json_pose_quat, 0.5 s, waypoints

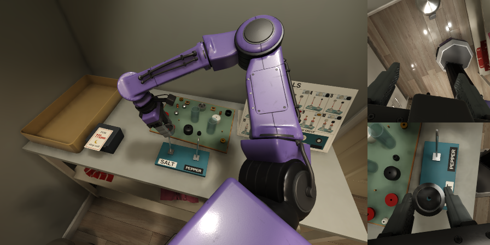R 428 -269 203, -27 -30 -91, -75 66 0, 49. L 364 434 458, 0 0 -100, 0 -100 0, 94. Base. Head -43 50. Camera 107 -53 682, 47 -45 -76, -69 -73 0
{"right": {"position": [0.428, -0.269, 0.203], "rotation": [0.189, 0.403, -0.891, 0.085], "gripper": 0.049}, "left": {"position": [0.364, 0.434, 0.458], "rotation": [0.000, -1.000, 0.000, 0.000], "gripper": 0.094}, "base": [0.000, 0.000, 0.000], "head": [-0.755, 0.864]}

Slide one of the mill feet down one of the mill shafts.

{"right": {"position": [0.428, -0.269, 0.188], "rotation": [0.190, 0.403, -0.891, 0.086], "gripper": 0.039}}
